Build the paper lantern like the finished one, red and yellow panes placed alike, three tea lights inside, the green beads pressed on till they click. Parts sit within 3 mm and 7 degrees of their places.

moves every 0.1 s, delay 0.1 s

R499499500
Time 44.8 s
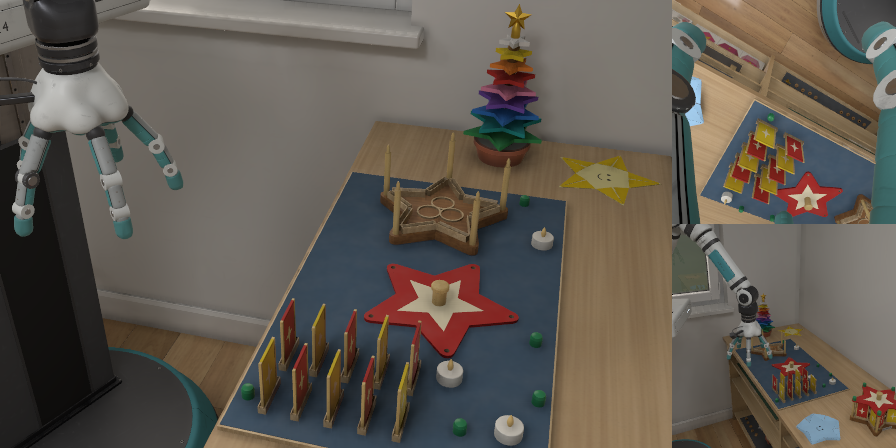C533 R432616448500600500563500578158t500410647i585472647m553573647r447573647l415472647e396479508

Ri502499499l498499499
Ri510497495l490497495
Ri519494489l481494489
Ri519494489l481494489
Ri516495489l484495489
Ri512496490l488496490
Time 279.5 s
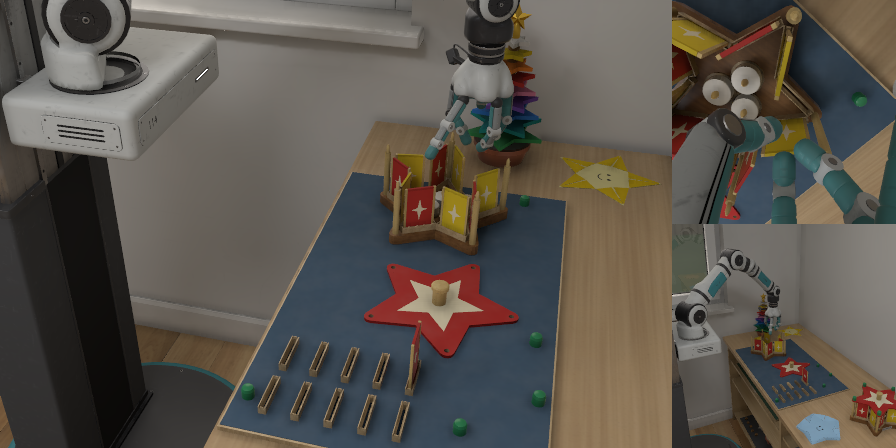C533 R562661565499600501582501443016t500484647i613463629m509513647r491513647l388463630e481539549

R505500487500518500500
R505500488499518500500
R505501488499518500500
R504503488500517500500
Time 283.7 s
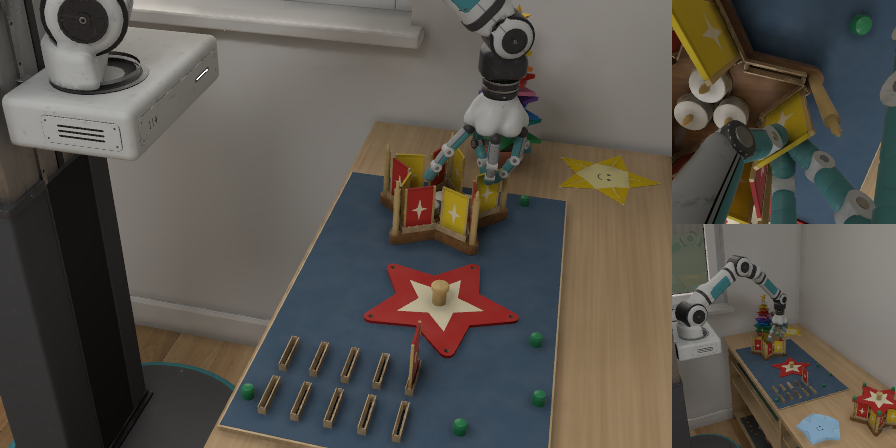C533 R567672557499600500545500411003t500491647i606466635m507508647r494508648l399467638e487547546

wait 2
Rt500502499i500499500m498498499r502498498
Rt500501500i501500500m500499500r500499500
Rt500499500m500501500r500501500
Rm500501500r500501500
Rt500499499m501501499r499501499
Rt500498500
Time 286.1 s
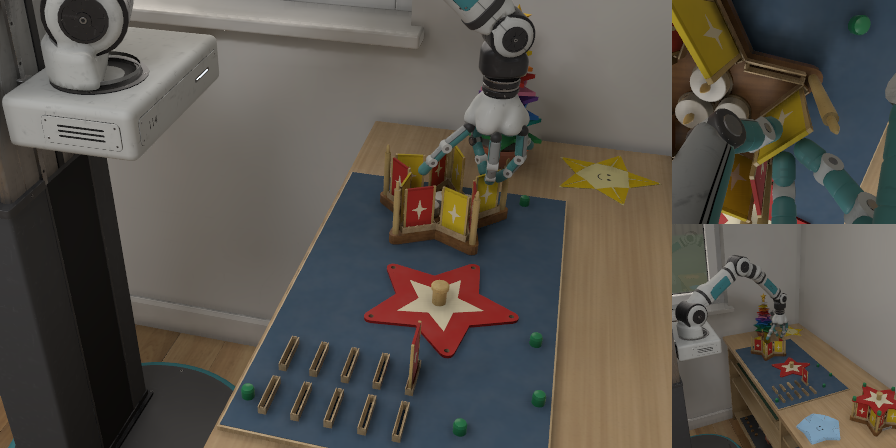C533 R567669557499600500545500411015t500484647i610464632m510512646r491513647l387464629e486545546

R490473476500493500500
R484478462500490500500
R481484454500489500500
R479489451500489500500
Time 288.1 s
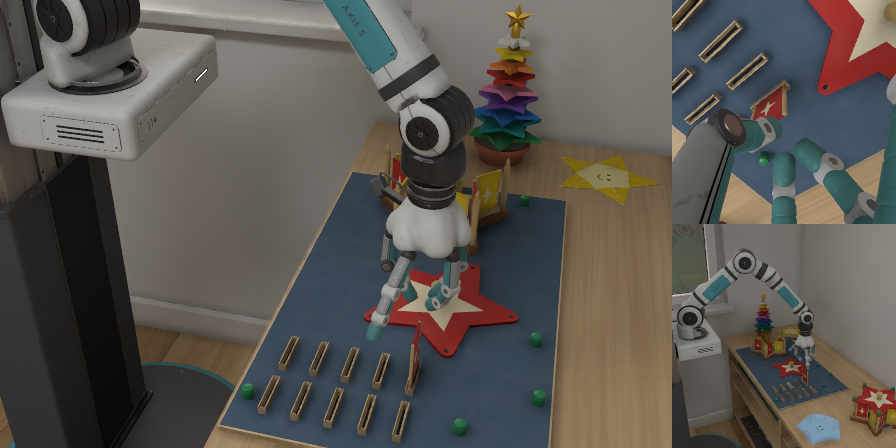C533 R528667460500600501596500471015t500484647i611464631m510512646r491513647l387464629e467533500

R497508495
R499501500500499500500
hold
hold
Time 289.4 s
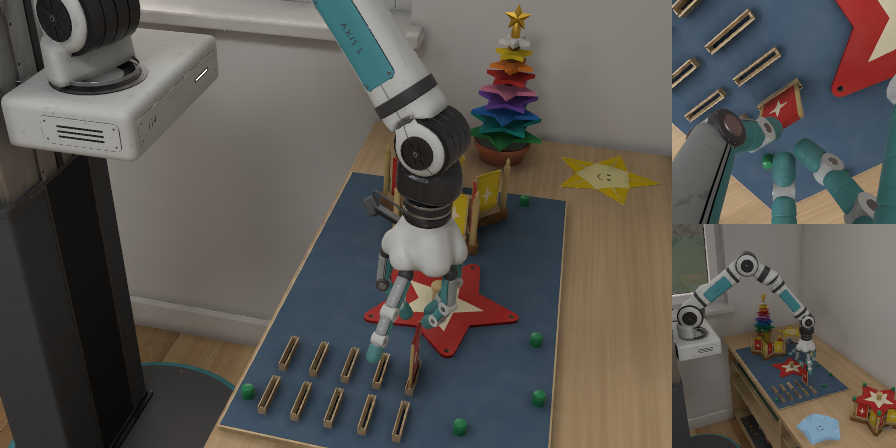C533 R527669459500600500597501474015t500484647i611464631m510512646r491513647l387464629e468535499

R499514501
R499514500
R499511500
R499508500
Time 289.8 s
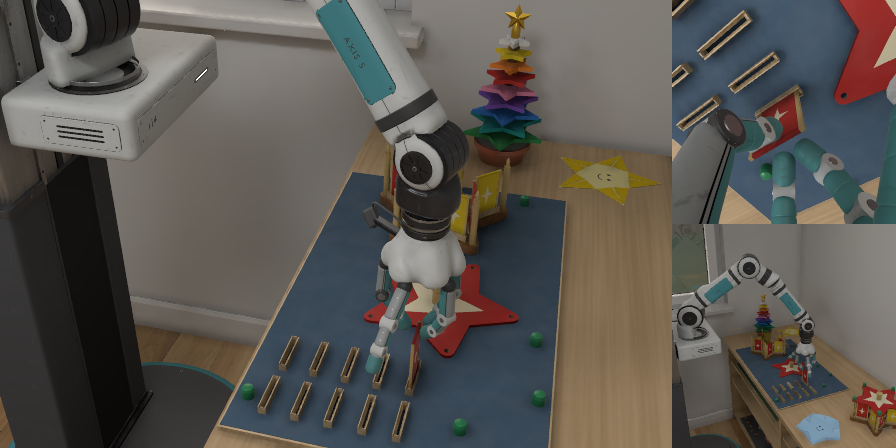C533 R527675459499600500597501474015t500484647i611464631m510512646r491513647l387464629e470538497

R499505501
hold
hold
R499499500t500502500i502499498m499499500r501498500
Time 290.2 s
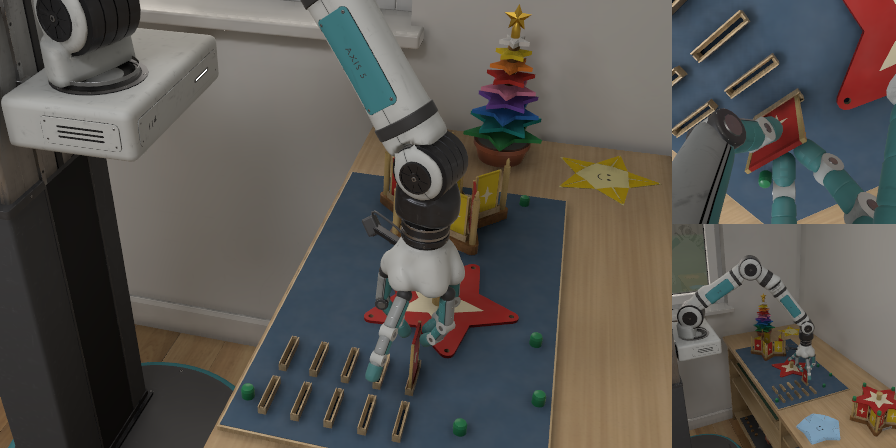C533 R527677459499600500597501474015t500484647i611464631m510512646r491513647l387464629e470539497

Rt500505500m497497500r503496500
Rt500505500
Rt500506500m497496500r503495500
Rt500506500m497496500r503495500
Rt500506500m497496500r504495500
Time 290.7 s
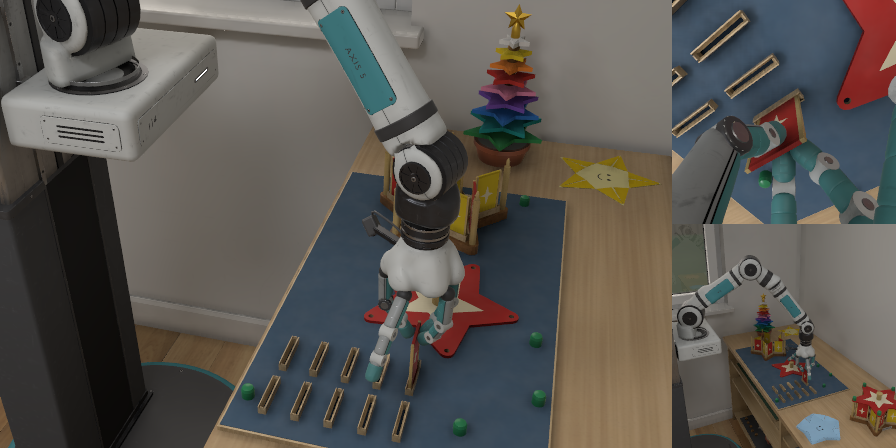C533 R527677459499600500597501474006t500490647i611464631m507509647r493509647l387464629e470539497

Rt500500499m496495500r502498499
Rt500504497i501500499m497497498r504496497l501500501
Ri499500501m497497497r504496496l502500502
Rt500507497i497501502m497497497r505495497l503501503
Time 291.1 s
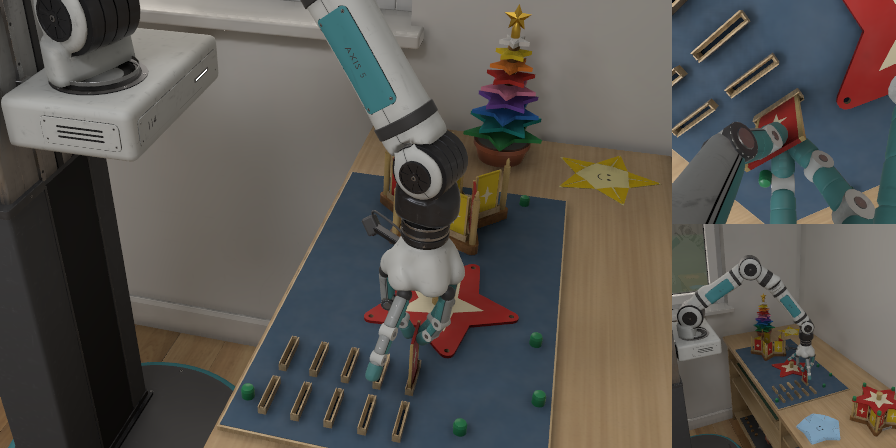C533 R527677459499600500597501474003t500491647i611464631m507508648r493507648l388464629e470539497

Ri497501502l504501504
Ri497501502r504495497l505502504
Ri495502504m496496497l506502505
R499497500l506502505
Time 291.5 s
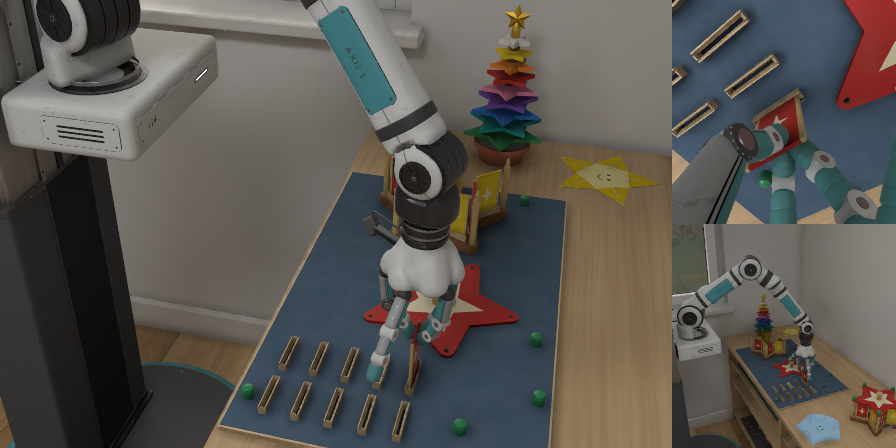C533 R527677459499600500597501474003t500492647i607465634m507508648r494508648l392465633e470539497

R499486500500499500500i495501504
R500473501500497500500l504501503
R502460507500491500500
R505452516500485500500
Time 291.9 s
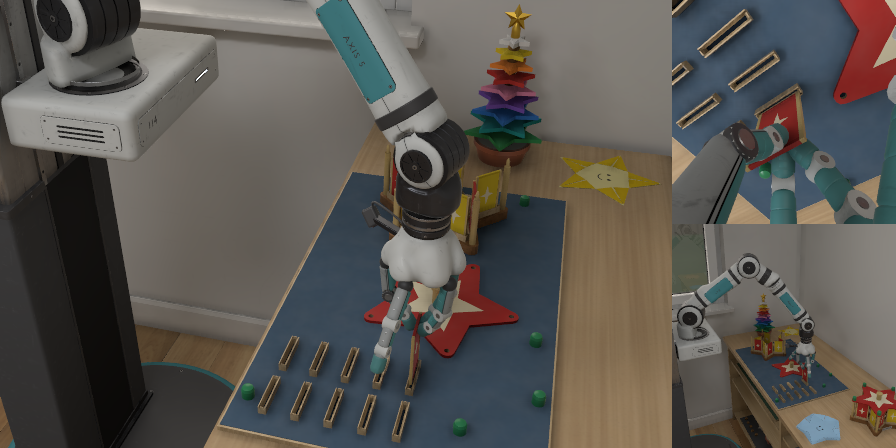C533 R528669459500600500597500477003t500492647i602467638m507508648r494508648l397467638e467533500

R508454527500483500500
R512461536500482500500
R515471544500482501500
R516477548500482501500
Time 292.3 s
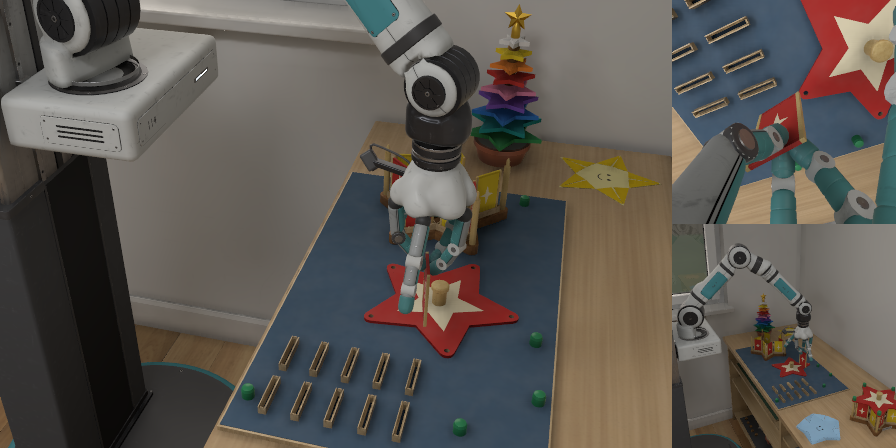C533 R532651472500600500600500503003t500492647i602467638m507508648r494508648l398467638e462524511

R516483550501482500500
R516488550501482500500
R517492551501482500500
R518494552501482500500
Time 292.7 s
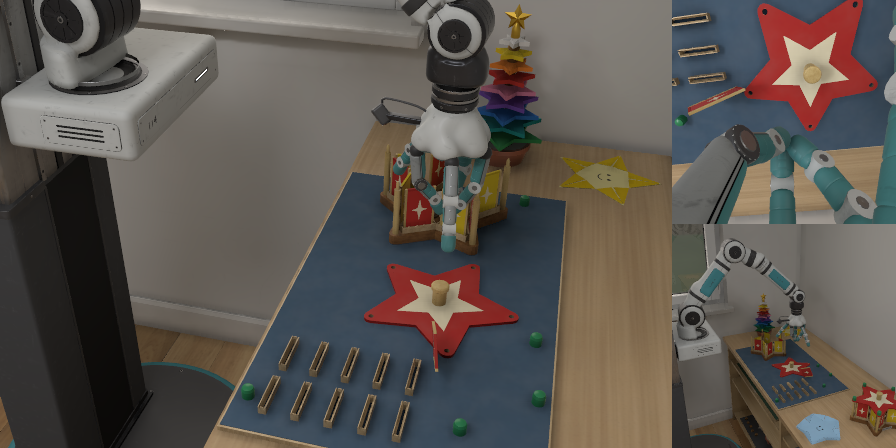C533 R540645494499600500596501530000t500494646i602467638m507507647r494506647l398467638e463521521

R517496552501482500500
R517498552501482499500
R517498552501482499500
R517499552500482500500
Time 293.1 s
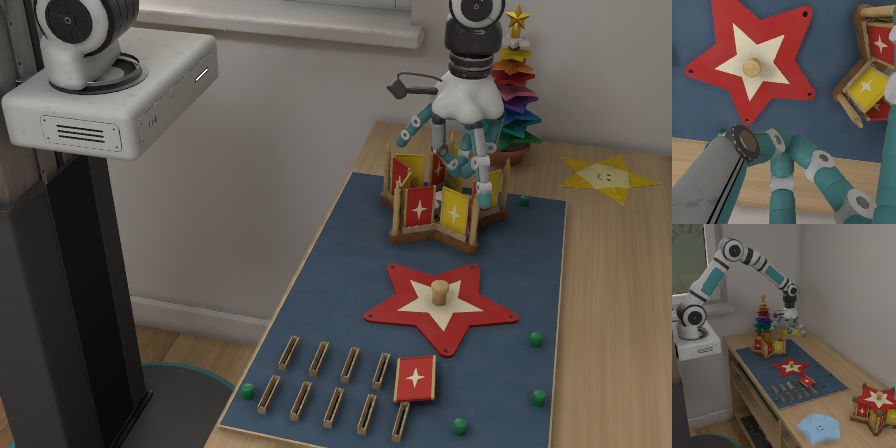C533 R548644516499600500584501554000t500494646i602467638m507507647r494506647l398467638e466522529

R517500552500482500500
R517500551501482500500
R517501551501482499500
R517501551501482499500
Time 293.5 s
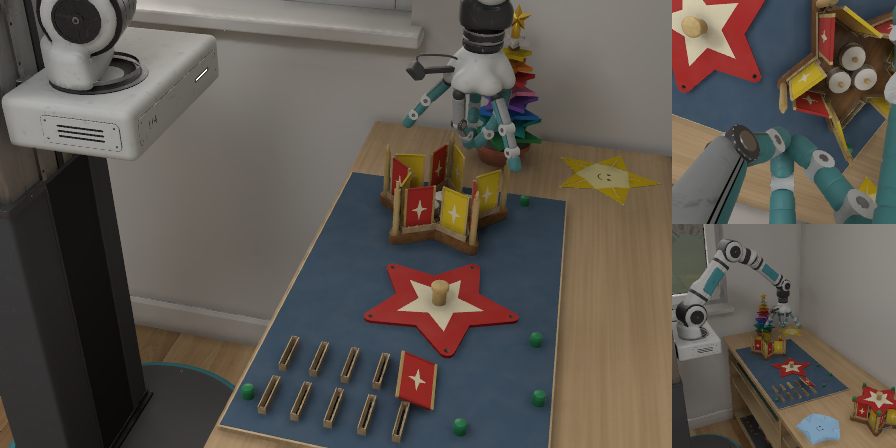C533 R555644539499600500566501575000t500494646i602467638m507507647r494506647l398467638e471526539

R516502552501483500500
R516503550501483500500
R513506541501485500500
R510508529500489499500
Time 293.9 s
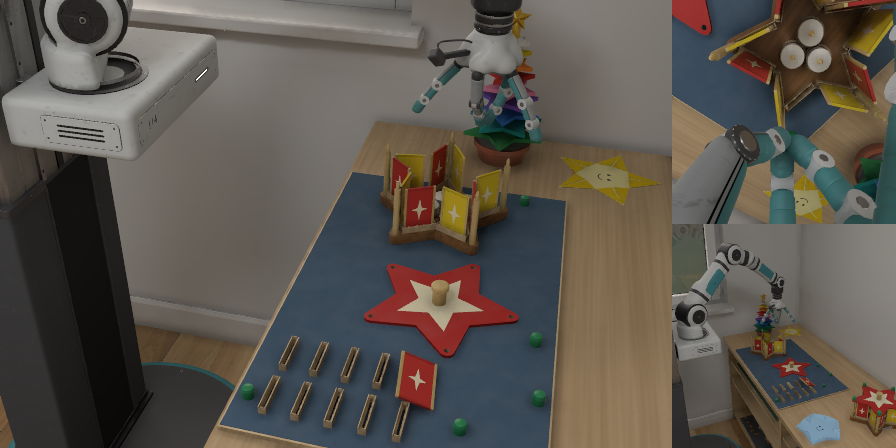C533 R563646561499600500545501589000t500494646i602467638m507507647r494506647l398467638e477533548

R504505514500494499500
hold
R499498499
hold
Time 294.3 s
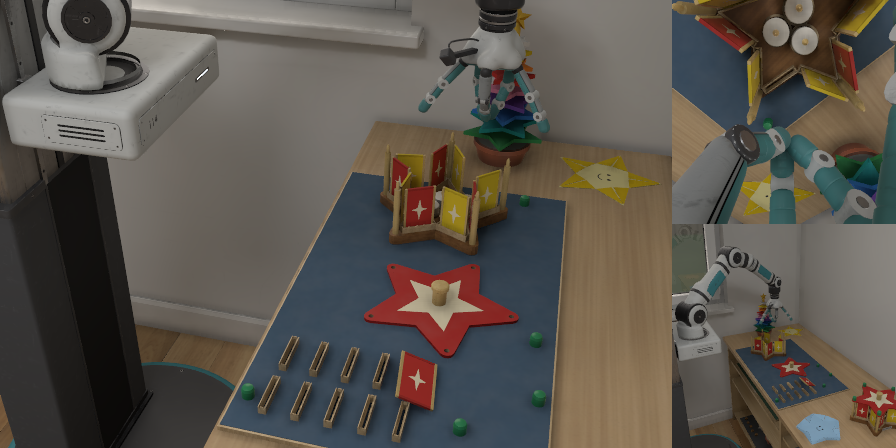C533 R565648567499600500538501593000t500494646i602467638m507507647r494506647l398467638e478535549

R498499497t500502499m497498498r504498498
R494499488500499500500t500490502i503499498m504508501r496508501l497499498
R489499476500497500500t500465503i508498494m514523502r482527502l492498494
R484498462501496500500t500452502i510497492m525537501r474538502l489497491
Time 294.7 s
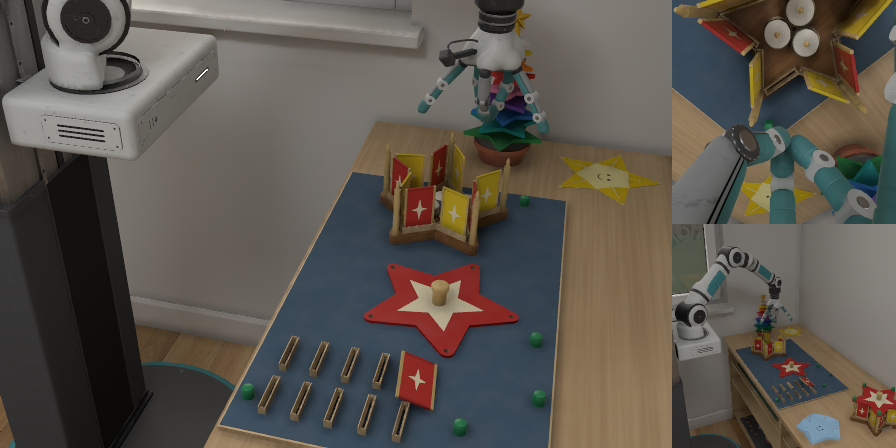C533 R564648564499600500537501593006t500490647i603466637m508509647r493509647l397467637e477533547

R480498454501495500500t500463499m521530500r476534499
R478498450500494500500t500476497i505498495m517523498r484522497l495498495
R478499450499494500500
R479499450499494500500
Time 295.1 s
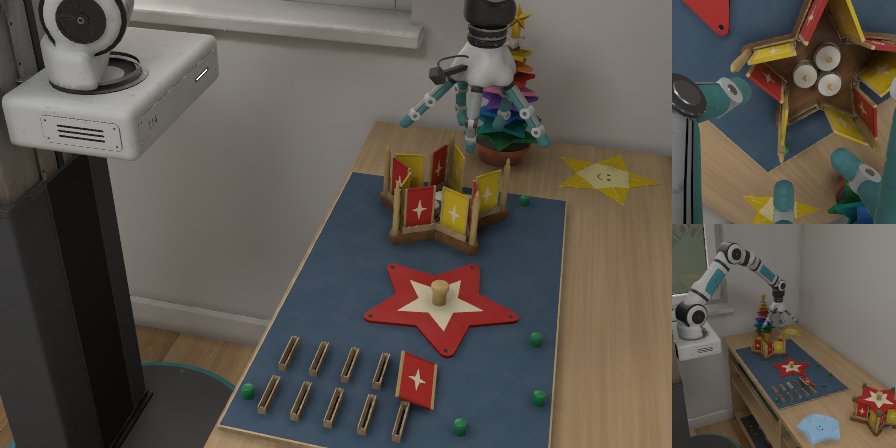C533 R556648544499600500529500596091t500445647i612464630m531542647r468544648l388464630e471526538

R478499450500494500500i503499498
R478499450500494500500
R478499450500495500500i502500498
R479499450499495500500
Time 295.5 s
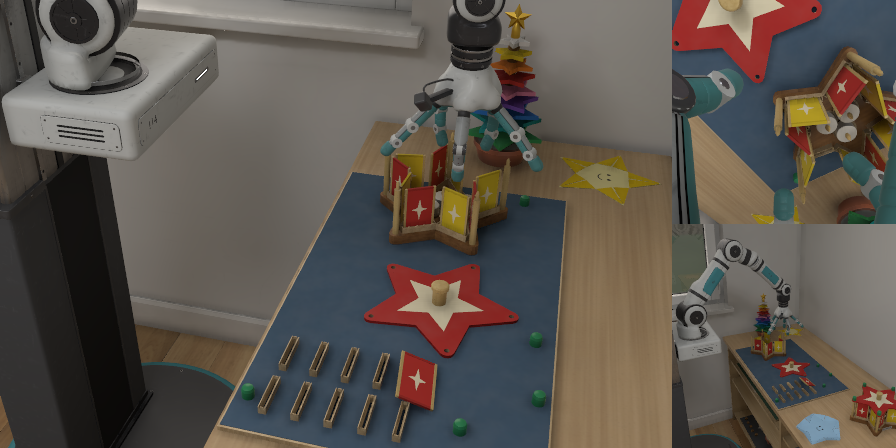C533 R547648523500600501520499598099t500442647i612463629m534546647r466547647l387463629e466522529

R479499450499494500500
R478501450500494500500
R478502450500494500500
R478504450499494500500
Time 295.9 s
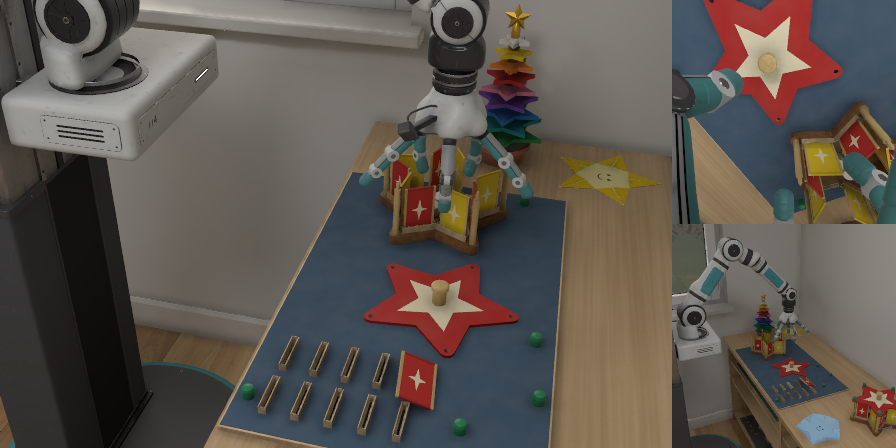C533 R538648501500600501512499599099t500442647i613464629m534546647r466547647l387463629e462521521

R479507450499494500500
R479510451499495501500
R480513452500495500500
R480518454500494500500
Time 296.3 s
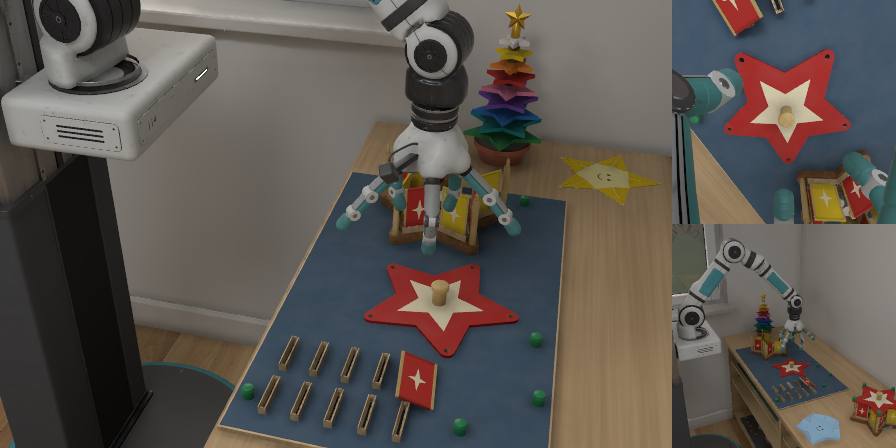C533 R529652480499600500503500600100t500442647i613464629m534546647r466547647l387463629e460522512

R480523456499494500500
R482529460499494500500
R485535465499494500500
R488542473499494500500
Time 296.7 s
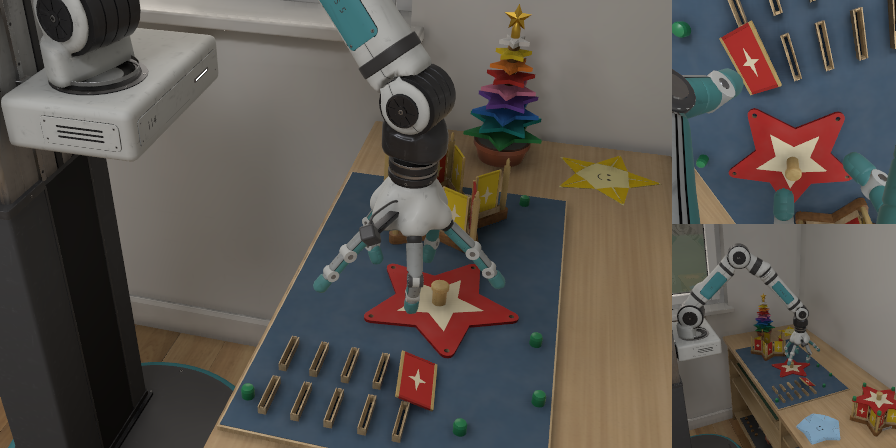C533 R522663462499600501494499600100t500442647i613464629m534546647r466547647l387463629e463530500

R490545481499495500500
R494540489500496500500
R497530496500497500500
R499516499499498499500
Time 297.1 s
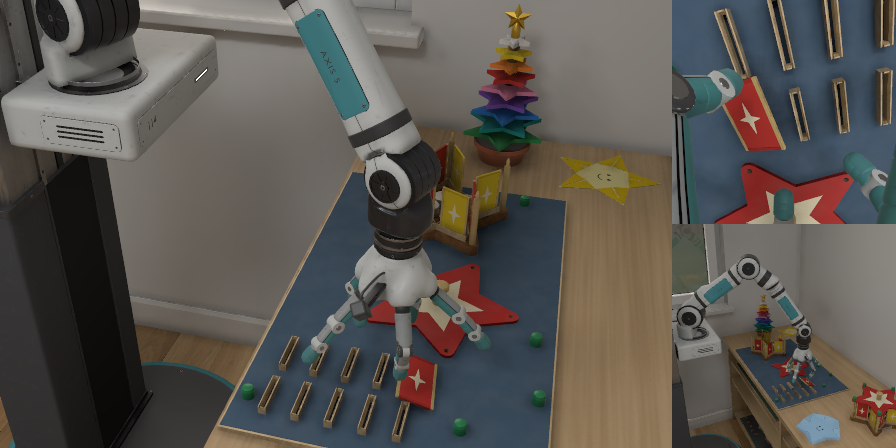C533 R519681455499600501487499599100t500442647i613464629m534546647r466547647l387463629e468540493

hold
hold
hold
R500501501502500503500
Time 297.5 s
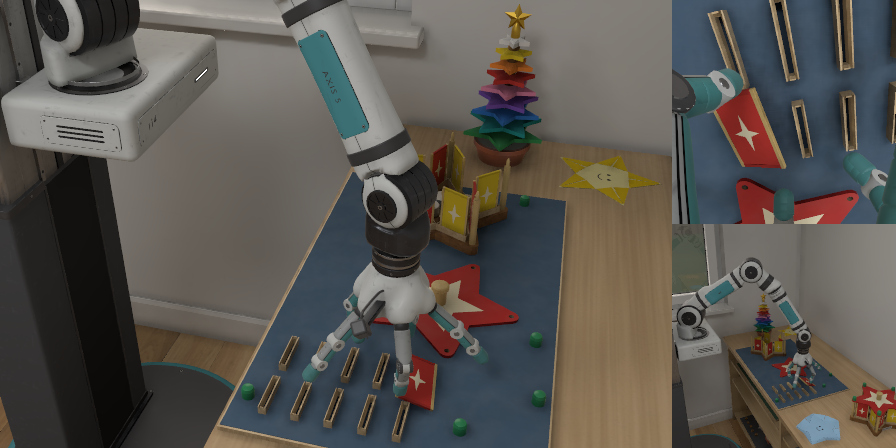C533 R518684454500600500486500599100t500442647i613464629m534546647r466547647l387463629e469541492

R501503501503500507500
R502505500503501509500
R501506500503501508500
R500507500503500506500
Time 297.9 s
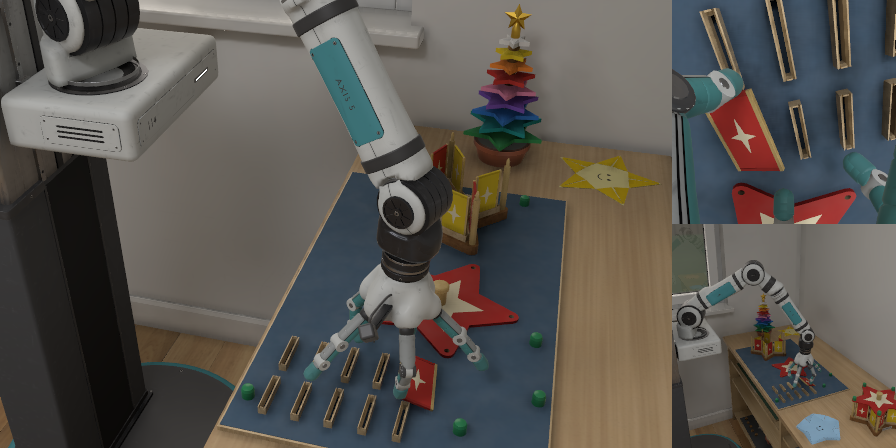C533 R519686455490599504487495599100t500442647i613464629m534546647r466547647l387463629e473546491

R500508500502500504500
R500507501
R499505501
R499503500
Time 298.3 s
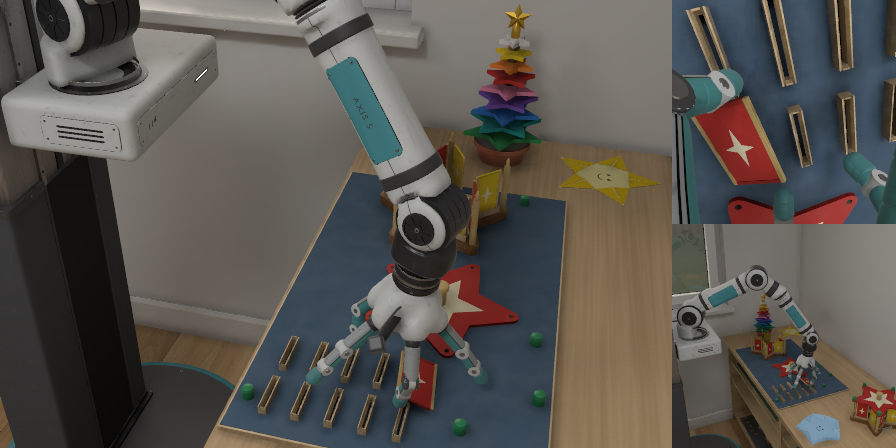C533 R519689455485599507487491599100t500442647i613464629m534546647r466547647l387463629e475550490

hold
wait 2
Rt500503500m498497500r502497500
Rt500505500m497496500r503496500
Rt500505500
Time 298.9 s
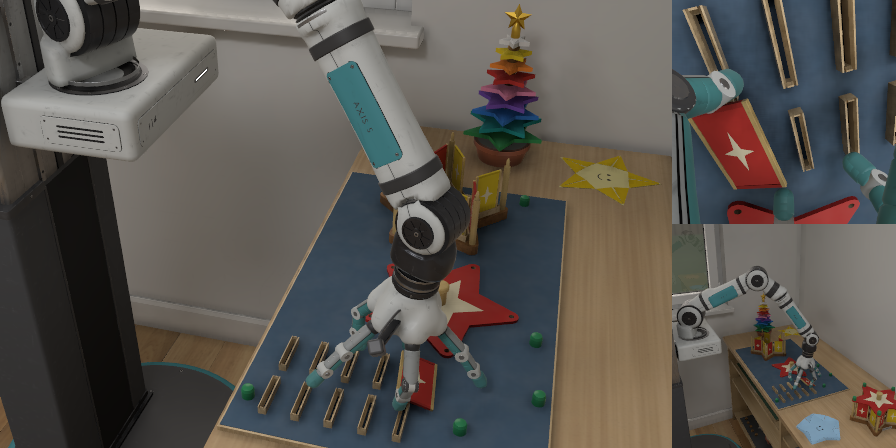C533 R519690455485599506487492599095t500444647i613464629m533545647r467545647l387463629e475551490

Rt500505500m497496500r503496500
Rt500502500m499499500r501499500
Rt500505499i497501503m497496499r503496499l502501502
Rt500502500i500499500m499498500r502498500l499500500
Rt500503500i499500501m498498500l501500501
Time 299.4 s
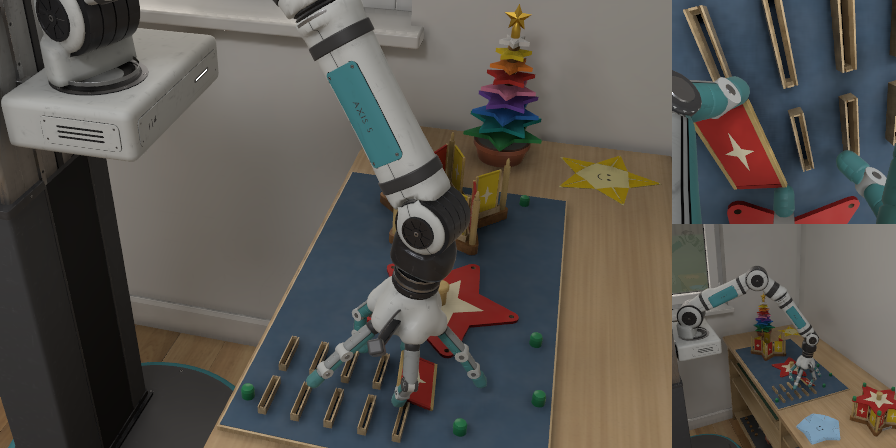C533 R519690455485599506487492599086t500449646i612464630m529540646r470542646l388464630e475551490

Rt500506499i496501503m497496499r503495499l504501504
R499500500i494502505r503495499l506502505
Rt500507499i494502505m497496499r504493499l506502505
Rt500505499i494502505m499498500r502494499l506502505
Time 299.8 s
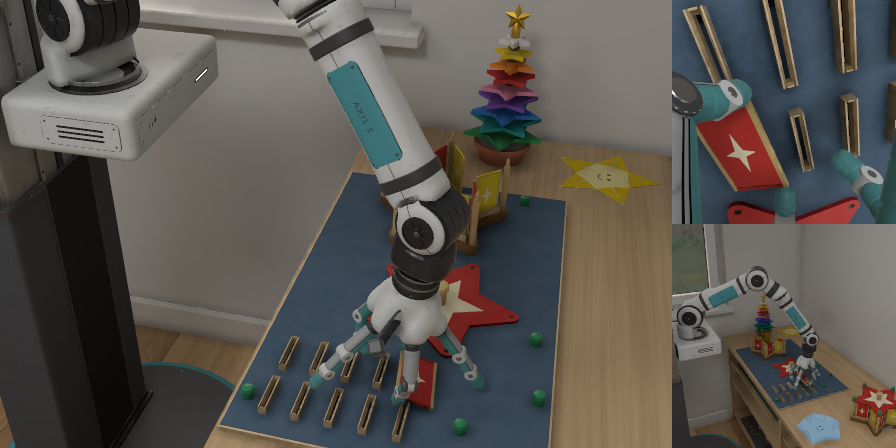C533 R519690455485599506487492599082t500451646i607465634m527537645r470543646l393465634e475551490

Rt500503500i494502505m500500501r502495500l506502505
Rt500502500i494502504m501502501r501496500l506502505
Ri498501501m502502501r501497500l502501502
Rt500497500i510497492m503504500r499502500l492497493
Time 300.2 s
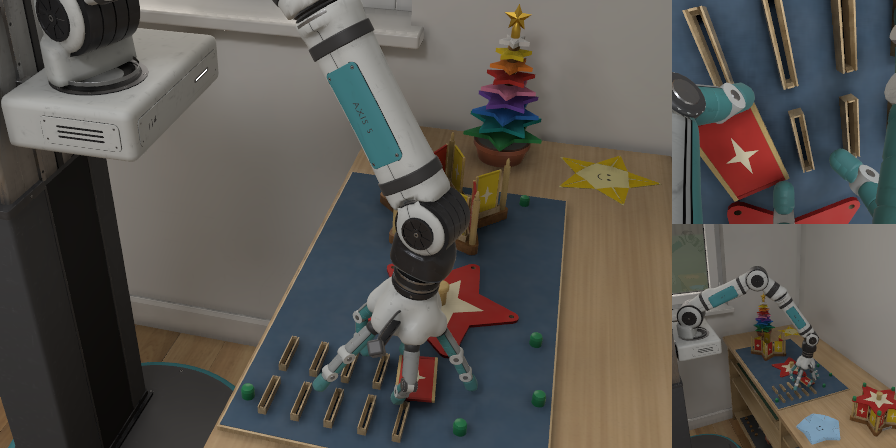C533 R519690455485599506487492599078t500453646i601467639m527537646r472539646l398467638e475551490

Rm502503500r499502500l492498494
R499498501t500496500i510497492m502503500l494498495
R499497501t500494500m503505500r497504500
R501495500499501498500t500493500m504506500r496506500l496499496
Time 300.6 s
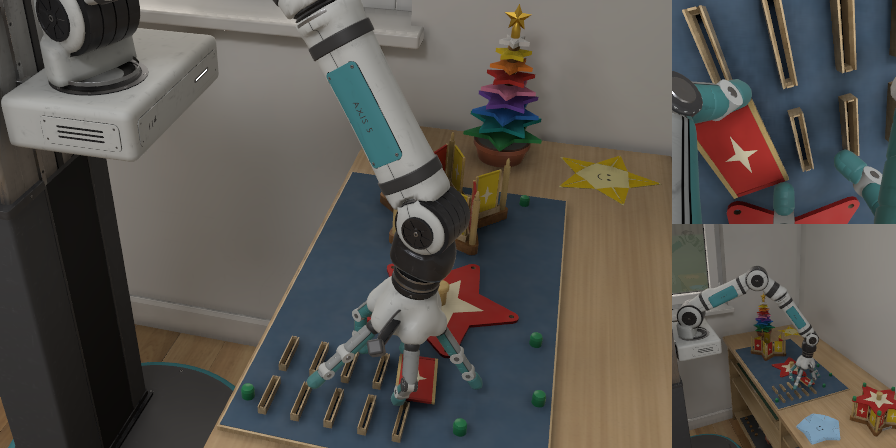C533 R519690455485599506487492599085t500449646i612464630m530541646r470541646l391465633e475550490

R503494500497504496500m504505500l496499496
R506494500496508494500l497499497
R510495499496511494500l496499496
R513497498497514494500l497499497
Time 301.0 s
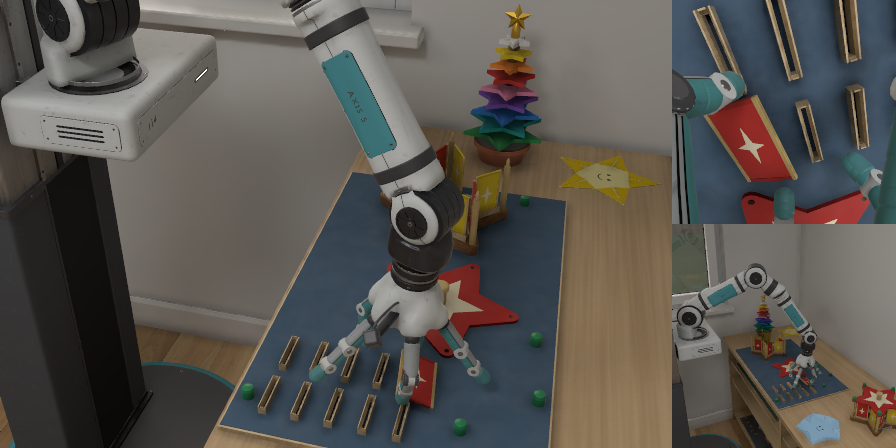C533 R522688454493600503497497600097t500444646i612464630m533546646r467546646l390464632e473547491

R515499499498516495500l496499496
R515499499498517496500
R516499499498517497500
R516499498499517498500
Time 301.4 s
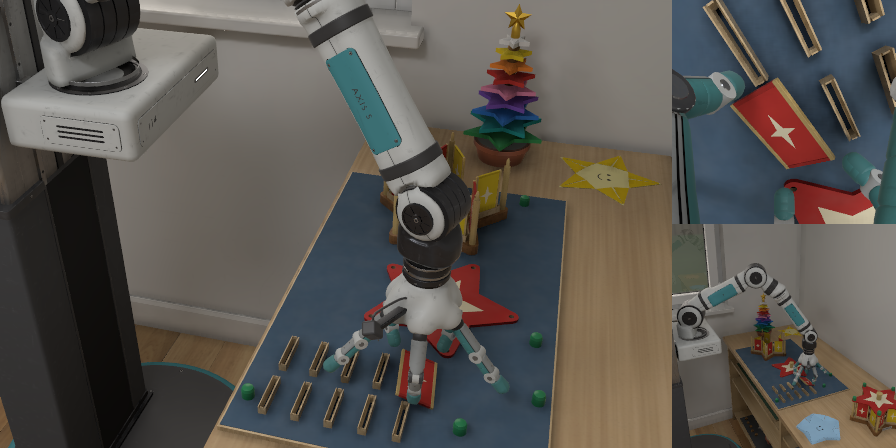C533 R529688454499600500522500598097t500444646i612464630m533546646r467546646l389464631e475548492

R516500498500517499500
R514500498500515500500
R511500499500512500500
R507499500500508500500
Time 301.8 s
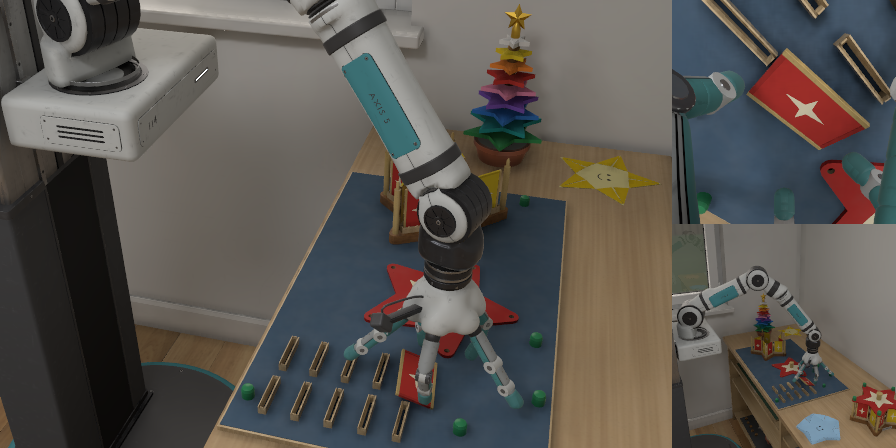C533 R536688453499600500543500590097t500444646i612464630m533546646r467546646l389464631e477552492

R503499500
hold
R499499500
hold
R498497500500499500500
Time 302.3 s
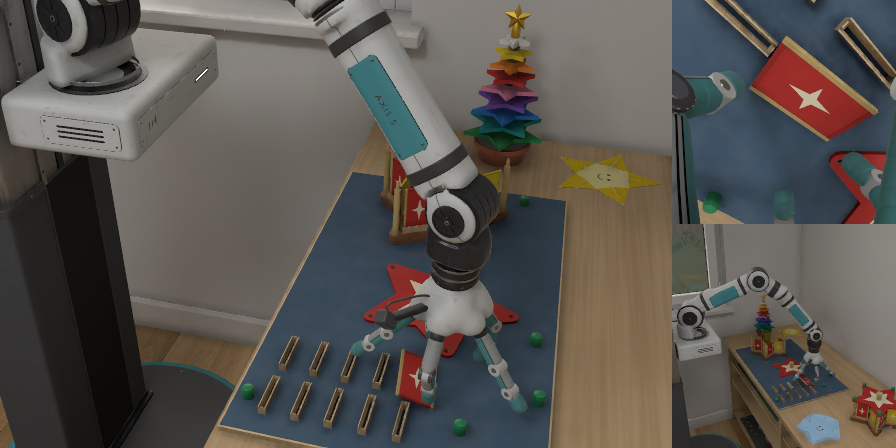C533 R537688453499600500546500589097t500444646i612464630m533546646r467546646l389464631e477552492

R496493501500497500500
R492490501500493500500
R488489502500489501500
R484491502501486502500
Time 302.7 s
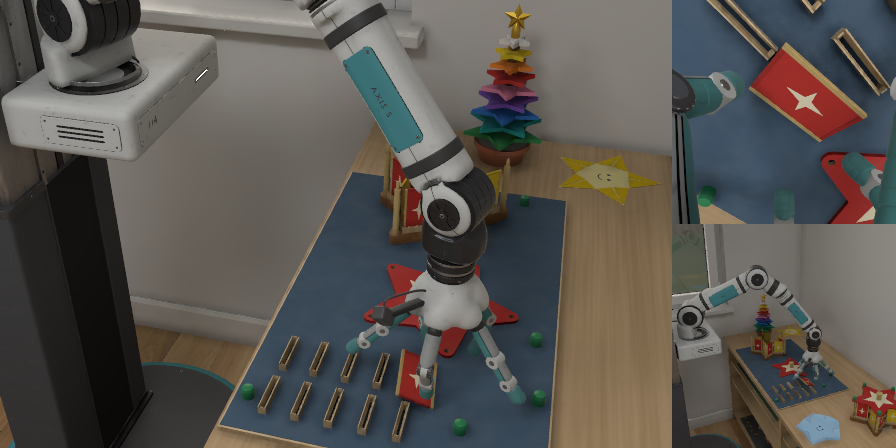C533 R534684453499600500537500593097t500444646i612464630m533546646r467546646l389464631e475549493

R482495503502483503500
R482497502503482504500
R481499503503482505500
R482500503504482505500
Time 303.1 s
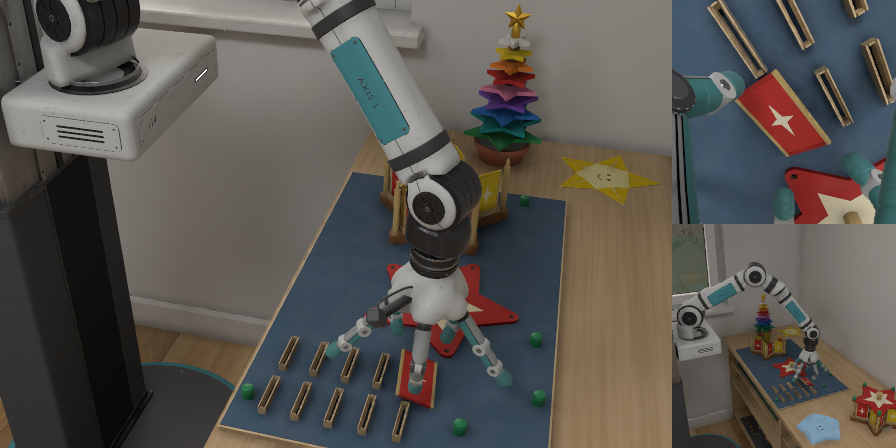C533 R526683454493600503512498599097t500444646i612464630m533546646r467546646l389464631e474546493

R483502503504483505500
R484503502504485504500
R487503502503488503500
R491503501502492502500
